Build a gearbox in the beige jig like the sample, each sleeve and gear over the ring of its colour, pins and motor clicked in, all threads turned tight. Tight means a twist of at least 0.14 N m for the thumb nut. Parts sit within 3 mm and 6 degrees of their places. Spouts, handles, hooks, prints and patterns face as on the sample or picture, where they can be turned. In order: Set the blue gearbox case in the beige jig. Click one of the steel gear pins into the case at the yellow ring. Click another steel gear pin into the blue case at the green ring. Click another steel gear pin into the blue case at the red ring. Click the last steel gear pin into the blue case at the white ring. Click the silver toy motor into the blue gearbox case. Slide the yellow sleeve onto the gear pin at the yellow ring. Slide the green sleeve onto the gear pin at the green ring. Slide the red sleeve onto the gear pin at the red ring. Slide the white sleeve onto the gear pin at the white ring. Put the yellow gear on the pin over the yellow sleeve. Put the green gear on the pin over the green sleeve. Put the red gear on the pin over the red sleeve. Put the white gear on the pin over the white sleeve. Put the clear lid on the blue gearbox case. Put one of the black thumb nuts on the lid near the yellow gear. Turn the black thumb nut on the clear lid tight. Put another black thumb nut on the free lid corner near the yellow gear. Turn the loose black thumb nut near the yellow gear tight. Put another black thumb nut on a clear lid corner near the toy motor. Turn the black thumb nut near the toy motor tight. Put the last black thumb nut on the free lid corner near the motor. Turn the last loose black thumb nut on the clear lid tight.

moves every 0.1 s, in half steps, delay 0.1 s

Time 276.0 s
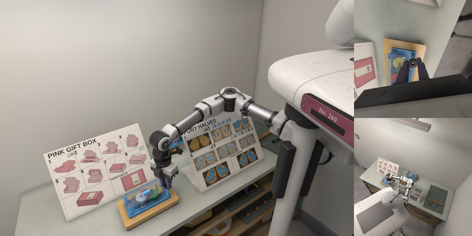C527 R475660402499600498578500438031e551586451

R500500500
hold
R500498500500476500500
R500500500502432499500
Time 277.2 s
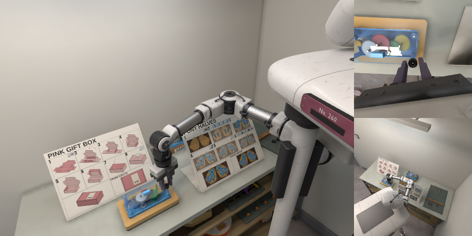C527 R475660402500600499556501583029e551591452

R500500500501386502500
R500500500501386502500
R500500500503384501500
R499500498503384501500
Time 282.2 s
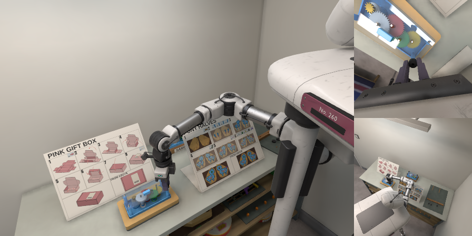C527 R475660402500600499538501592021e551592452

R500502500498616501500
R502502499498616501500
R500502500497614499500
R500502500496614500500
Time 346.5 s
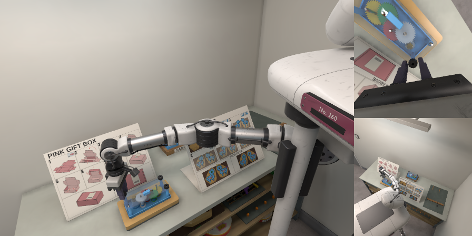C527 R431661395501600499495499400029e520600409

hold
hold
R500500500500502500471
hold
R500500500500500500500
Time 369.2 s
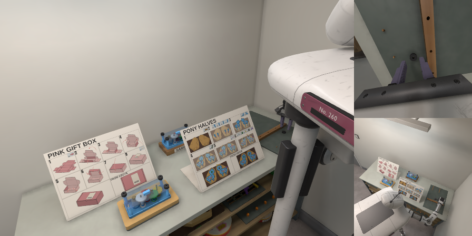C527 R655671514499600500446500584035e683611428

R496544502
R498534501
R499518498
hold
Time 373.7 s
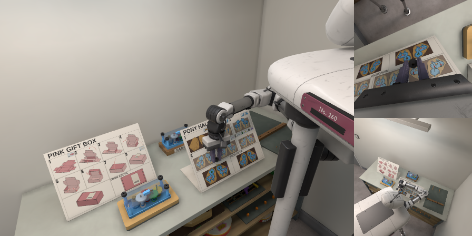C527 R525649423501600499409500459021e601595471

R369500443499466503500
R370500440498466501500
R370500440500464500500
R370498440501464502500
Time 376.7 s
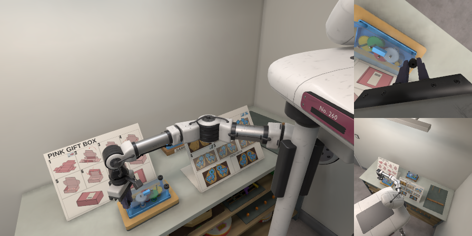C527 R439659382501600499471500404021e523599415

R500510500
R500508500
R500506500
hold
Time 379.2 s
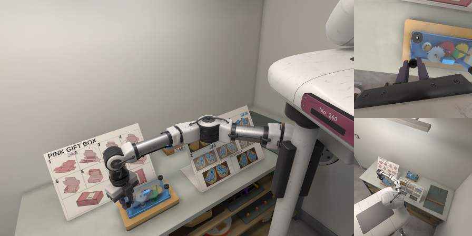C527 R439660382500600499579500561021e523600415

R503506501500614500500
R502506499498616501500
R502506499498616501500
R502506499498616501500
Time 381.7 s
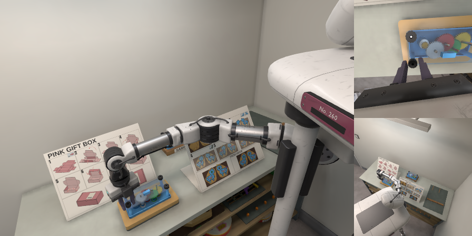C527 R439661382501600499564500577029e523600415

R500500500501386502500
R500500500502384499500
R500500500502384499500
R500500500500386500500
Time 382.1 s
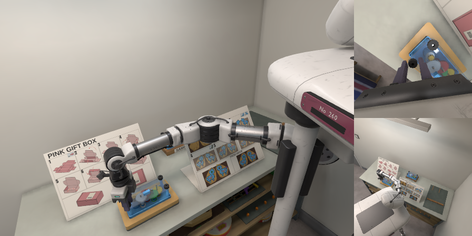C527 R439661382501600499487501599029e523600415

R498500501500386500500
R500500500500386500500
R500500500500384500500
R500500500500384500500
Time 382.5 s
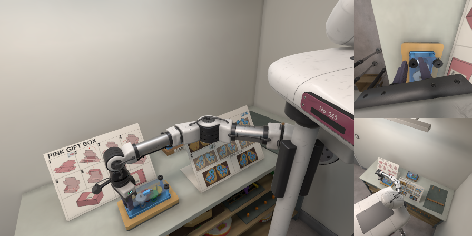C527 R439661382501600499419501558029e523600415

R500500500500386500500
R500500500500386500500
R500500500500386500500
R500500500500386500500
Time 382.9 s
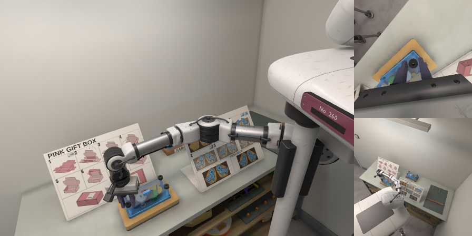C527 R439661382501600499402500480029e523600415

R500500500500386500500
R500500500502384499500
R500500500502384499500e499506498
R500498500500386500500
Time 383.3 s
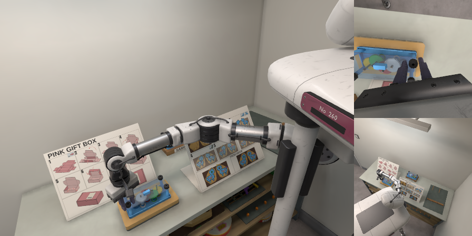C527 R439661382501600499448500414029e523600415

R500500500500386500500
R500500500500392500500
R500500500500430500500
hold
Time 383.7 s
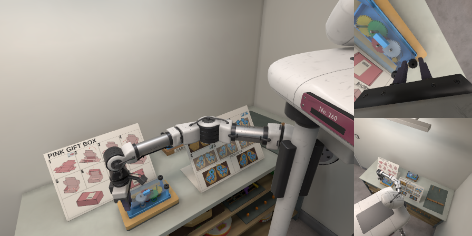C527 R439661382501600499516499401029e523601415

R500500500500496500500
hold
R500500500500500500471
hold
hold
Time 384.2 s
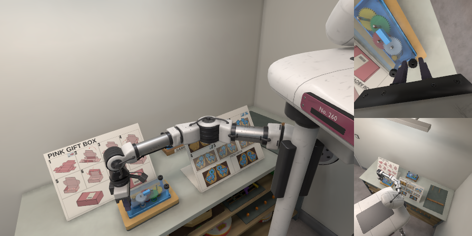C527 R439661382501600499518499402024e523601415

hold
R500500500500508500500
R500500500500546500500
R500500500500588500500
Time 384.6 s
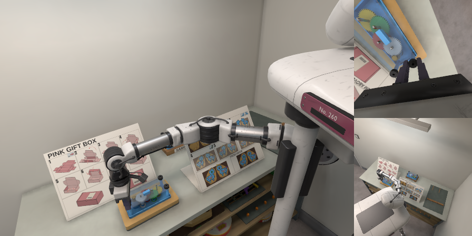C527 R439661382501600499505499400022e523601415

R500500500500610500500
R500500500500614500500
R500502500500614500500
R500502500500614500500
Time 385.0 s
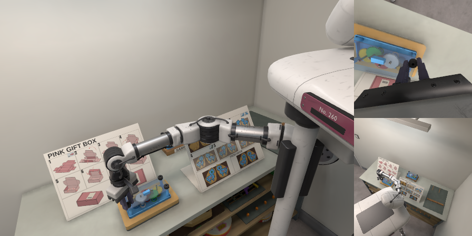C527 R439661382501600499432500427022e523600415

R500502500500616500500
R500502500500616500500
R500502500498614501500
R500502500498614501500
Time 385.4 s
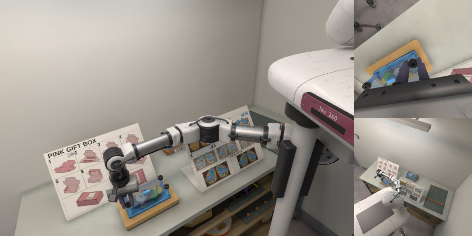C527 R439661382501600499400501500022e523600415

R500502500500616500500
R500502500500616500500
R500502500500614500500
R500502500500614500500e502508504
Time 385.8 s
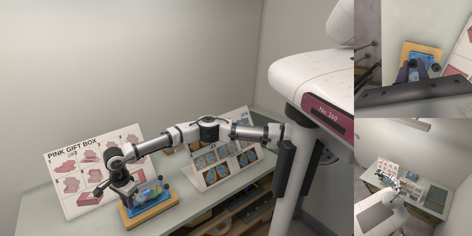C527 R439661382501600499432501573022e523600415

R500502500500616500500
R500502500500616500500
R500502500500614500500
R500502500500614500500
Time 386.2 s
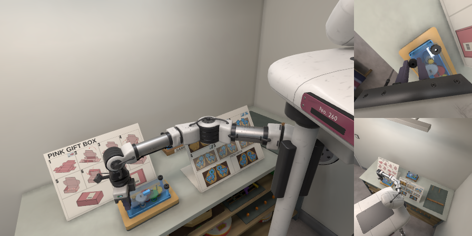C527 R439661382501600499508501600022e523601415

R502502499498616501500
R502502499498616501500
R500502500500614500500
R500502500500614500500
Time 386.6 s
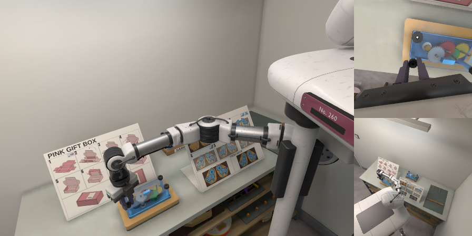C527 R439661382501600499578500562022e523600415

R500502500500614500500
R500502500500616500500
R500502500500616500500
R500502500498614501500
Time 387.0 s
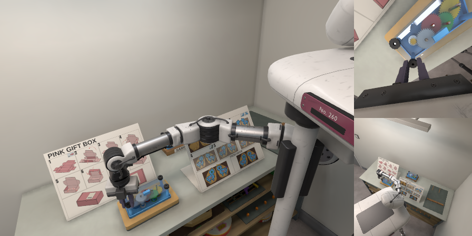C527 R439661382501600499599499484022e523600415

R500502500498614501500
R500502500500608500500
R500502500500570500500
R500502500500528500500
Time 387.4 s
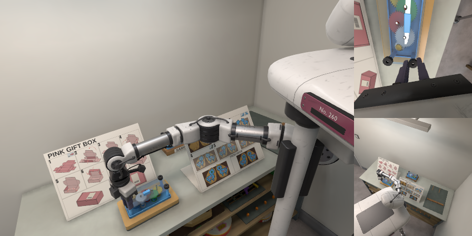C527 R439661382501600499566499425022e523600415

hold
hold
R500502500500498500510
R500502500500498500508
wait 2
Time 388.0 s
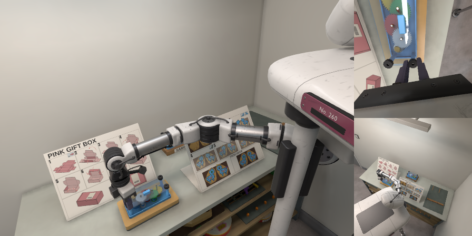C527 R439661382501600499564499423027e523600415

hold
hold
R500498500500492500500
R498498501500454500500
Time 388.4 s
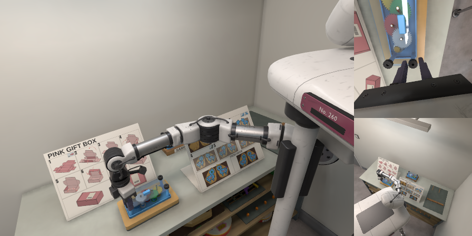C527 R439661382501600499566499425030e523600415

R498500501500414500500
R500500500500390500500
R500500500500386500500
R500500500500386500500
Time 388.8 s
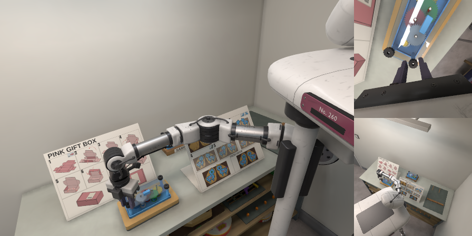C527 R439661382501600499599499485030e523600415

R500500500500386500500
R500500500500384500500
R500500500500384500500
R500500500501386502500
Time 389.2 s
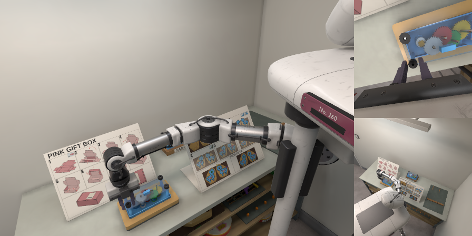C527 R439661382501600499578500562030e523600415

R500500500501386502500
R500500500500386500500
R500500500502384499500
R500500500502384499500
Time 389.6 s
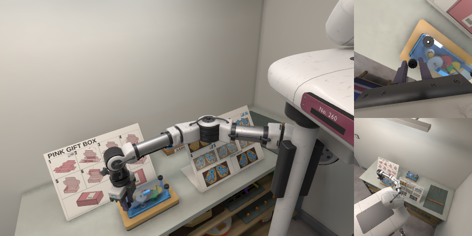C527 R439661382501600499508501600030e523600415

R500500500500386500500
R500500500500386500500
R500500500500386500500
R500500500500384500500
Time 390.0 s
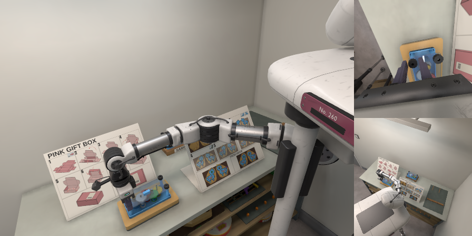C527 R439661382501600499432501574030e523600415

R500500500500384500500
R500500500500386500500
R500500500500386500500
R500500500500386500500
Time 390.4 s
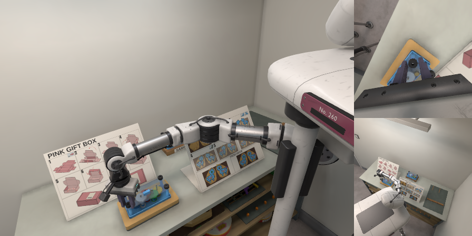C527 R439661382501600499400501501030e523600415

R500500500500386500500e498508501
R500500500500386500500
R500500500502384499500
R500500500502384499500
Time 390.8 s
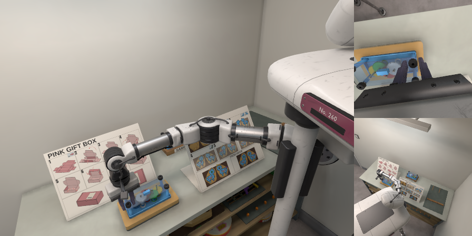C527 R439661382501600499432500427030e523601415

R500500500500386500500
R500502500500386500500
R500502500500392500500
R500500500500430500500
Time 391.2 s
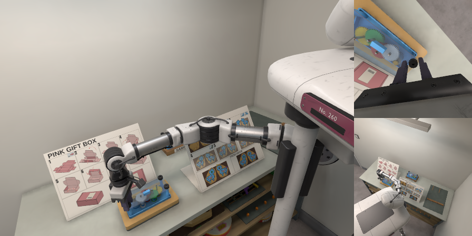C527 R439661382501600499505499400030e523601415

hold
R500500500500496500500
R500500500
hold
R500500500500500500471
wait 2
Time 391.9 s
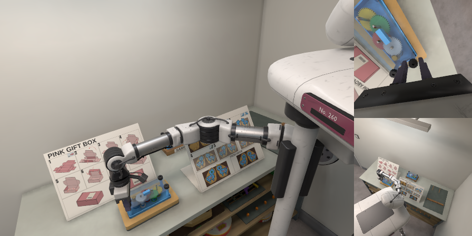C527 R439661382501600499517499402030e523601415

hold
hold
hold
R500500500500508500500
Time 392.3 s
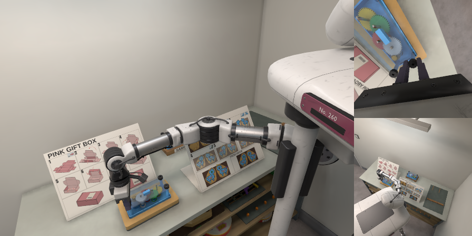C527 R439661382501600499517499402021e523601415

R500500500500546500500
R500500500500588500500
R500500500500610500500
R500500500500614500500
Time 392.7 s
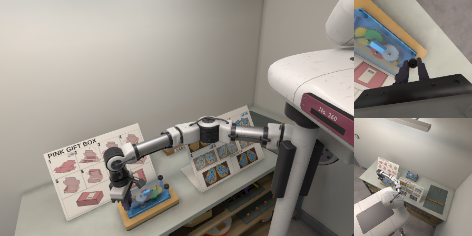C527 R439661382501600499466499406021e523601415

R500500500500614500500
R500500500500616500500
R500500500500616500500
R500500500500614500500
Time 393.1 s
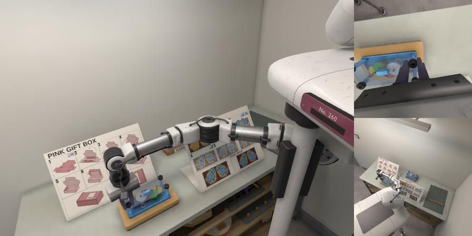C527 R439661382501600499408500461021e523600415

R500500500500614500500
R500500500498616501500
R500500500498616501500e500506504
R500500500500614500500
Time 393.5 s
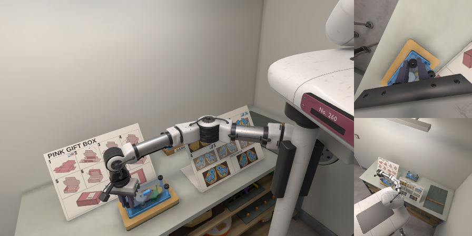C527 R439661382501600499409501541021e523601415

R500500500500614500500
R500500500500616500500
R500500500500616500500
R500500500500614500500
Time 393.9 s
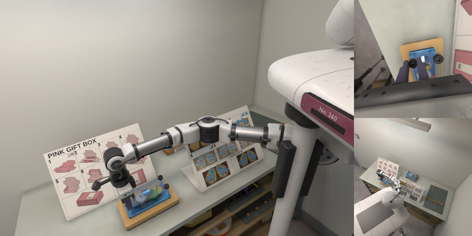C527 R439661382501600499468501595021e523601415

R500500500500614500500
R500500500500616500500
R500500500500616500500
R500502500500614500500
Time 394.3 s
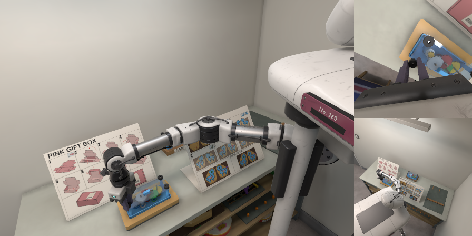C527 R439661382501600499548500588021e523600415

R500502500500614500500
R500502500500616500500
R500502500500616500500
R500502500501614502500
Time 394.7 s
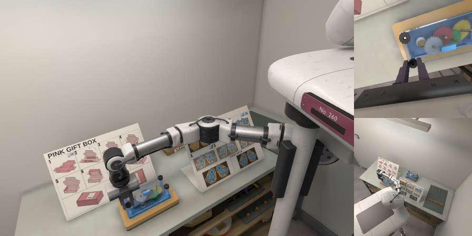C527 R439661382501600499597499525021e523600415

R500502500501614502500
R500502500498616501500
R500502500498616501500
R500502500498608501500e500508504
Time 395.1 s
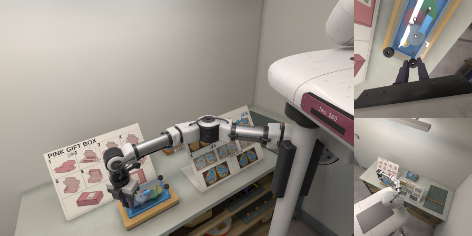C527 R439661382501600499584499446021e523600415

R500502500500568500500
R500502500500526500500
hold
hold
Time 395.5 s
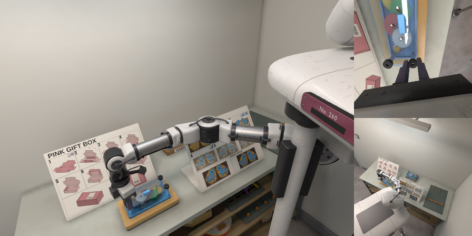C527 R439661382501600499564499423021e523601415

R500502500500500500510
R500502500500500500508
hold
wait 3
R500498500500494500500
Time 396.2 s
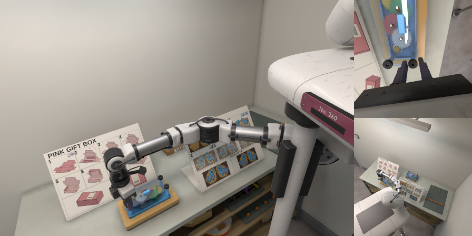C527 R439662382501600499564499423029e523601415

R500498500500456500500
R500500500500416500500
R500500500500396500500
R500500500500392500500
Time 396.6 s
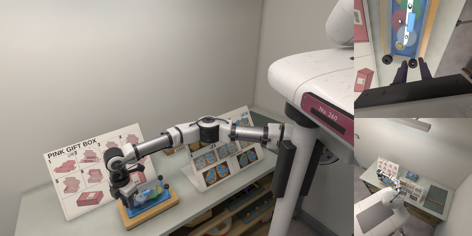C527 R439661382501600499588499453029e523601415

R500500500500390500500
R500500500501390502500
R500500500501390502500
R500500500500390500500
